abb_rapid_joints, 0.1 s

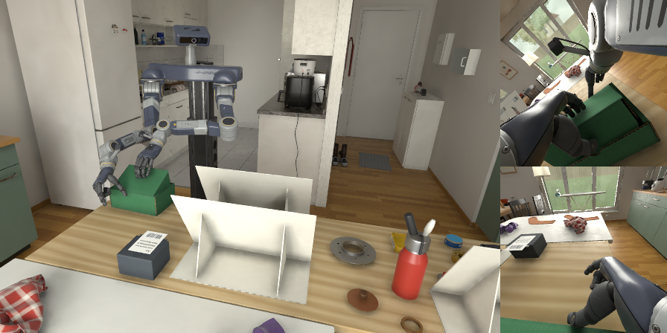R joints -17 51 30 43 7 -45 15, 742 -50 85, 18 62 -77, 96 -28 0, 56, tips 15 -2 124, 15 95 125, 6 44 74, -10 40 66, -21 39 60. L joints 17 67 -92 88 17 -71 78, 575 -11 129, 25 -2 -97, -96 8 -25, 63, tips 15 -9 124, 21 -86 125, 4 -88 125, -12 -84 122, -27 -83 111. Torso joints 602. Base. Camera 1740 726 687, -91 -20 -36, -23 97 3
T_ROB_R: MoveAbsJ [-17.2,51.1,30.2,42.6,7.2,-44.7,14.7], vmax, fine, tool0;
T_ROB_R: g_MoveTo 55.9;
T_ROB_R: Set_thumb [15.0,-1.7,123.9];
T_ROB_R: Set_index [15.0,94.6,125.1];
T_ROB_R: Set_middle [6.4,43.7,74.4];
T_ROB_R: Set_ring [-10.0,40.1,66.0];
T_ROB_R: Set_little [-21.5,38.7,59.8];
T_ROB_L: MoveAbsJ [16.8,67.1,-91.9,88.5,16.9,-71.2,78.0], vmax, fine, tool0;
T_ROB_L: g_MoveTo 63.1;
T_ROB_L: Set_thumb [15.4,-9.0,124.2];
T_ROB_L: Set_index [20.8,-86.4,125.4];
T_ROB_L: Set_middle [4.0,-87.7,125.2];
T_ROB_L: Set_ring [-12.2,-83.7,121.7];
T_ROB_L: Set_little [-26.6,-83.3,110.8];
Set_torso [602.3];
Set_base [0.0,0.0,0.0];

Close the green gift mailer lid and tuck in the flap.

T_ROB_R: MoveAbsJ [-17.3,50.9,30.2,42.6,7.4,-44.5,14.5], vmax, fine, tool0;
T_ROB_R: g_MoveTo 59.8;
T_ROB_R: Set_thumb [13.0,-5.7,123.9];
T_ROB_R: Set_index [14.5,94.2,125.1];
T_ROB_R: Set_middle [6.4,43.7,74.0];
T_ROB_R: Set_ring [-10.0,40.2,66.1];
T_ROB_R: Set_little [-21.2,38.7,59.8];
T_ROB_L: MoveAbsJ [16.4,68.2,-90.8,86.9,23.4,-71.4,75.1], vmax, fine, tool0;
T_ROB_L: g_MoveTo 45.0;
T_ROB_L: Set_thumb [15.3,-16.8,124.2];
T_ROB_L: Set_index [20.8,-81.7,125.4];
T_ROB_L: Set_middle [4.0,-83.9,125.3];
T_ROB_L: Set_ring [-12.2,-80.3,121.7];
T_ROB_L: Set_little [-27.5,-82.5,108.9];
Set_torso [603.3];
Set_base [0.0,-0.1,0.0];
